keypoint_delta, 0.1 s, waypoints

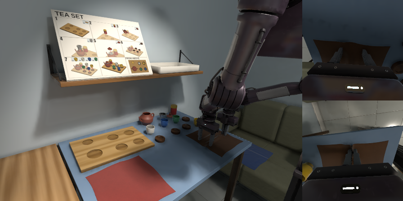R 478 488 919, 0 100 0, 60 0 -80, 5. L 322 482 806, 0 100 0, -58 0 81, 62. Base. Camera 502, 1 31 95, 100 -5 0

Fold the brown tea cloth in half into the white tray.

R501501501496501503501501496 L501508500497500499498500499 B500500500
